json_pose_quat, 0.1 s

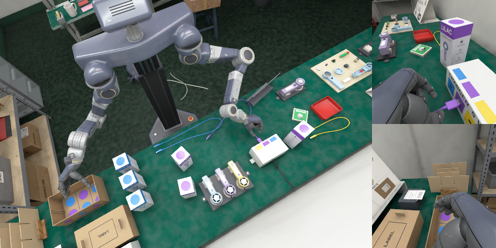R 427 -518 247, 71 -2 -71, -3 -100 0, 93, tips 15 -7 124, 21 101 125, 3 100 125, -13 101 122, -27 98 106. L 484 400 75, 54 5 -84, 9 -100 0, 12, tips 15 -28 124, 15 -66 125, 7 -44 74, -10 -40 66, -21 -39 60. Base. Camera 766 -14 1111, -44 7 -90, 39 91 -12
{"right": {"position": [0.427, -0.518, 0.247], "rotation": [0.006, 0.924, -0.016, 0.382], "gripper": 0.093, "thumb": [0.015, -0.007, 0.124], "index": [0.021, 0.101, 0.125], "middle": [0.003, 0.100, 0.125], "ring": [-0.013, 0.101, 0.122], "little": [-0.027, 0.098, 0.106]}, "left": {"position": [0.484, 0.400, 0.075], "rotation": [0.014, -0.958, -0.041, -0.285], "gripper": 0.012, "thumb": [0.015, -0.028, 0.124], "index": [0.015, -0.066, 0.125], "middle": [0.007, -0.044, 0.074], "ring": [-0.010, -0.040, 0.066], "little": [-0.021, -0.039, 0.060]}, "base": [0.000, 0.000, 0.000]}

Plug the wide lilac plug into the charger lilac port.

{"right": {"middle": [0.004, 0.101, 0.125], "little": [-0.028, 0.101, 0.104]}, "left": {"position": [0.490, 0.400, 0.063], "rotation": [0.009, -0.958, -0.042, -0.283], "thumb": [0.015, -0.027, 0.124], "index": [0.016, -0.066, 0.125], "middle": [0.006, -0.044, 0.074], "little": [-0.021, -0.039, 0.059]}}
